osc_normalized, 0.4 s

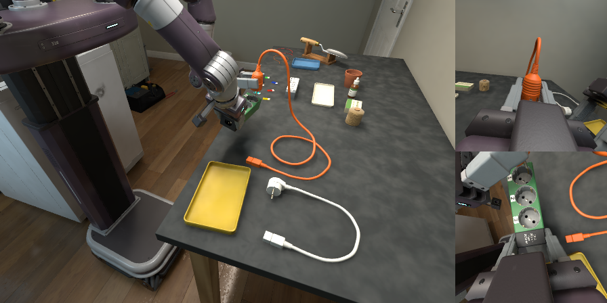R 495 98 976, -12 52 -85, 97 -11 -21, 55. L 529 221 1049, 98 -12 18, -12 -99 1, 36. Camera 745 -439 1362, -33 68 -65, 90 43 0

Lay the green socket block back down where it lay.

[-0.029, 0.004, -0.127, -0.017, -0.096, -0.086, 0.05, -0.008, 0.002, -0.007, 0.005, 0.139, 0.038, 1.00]
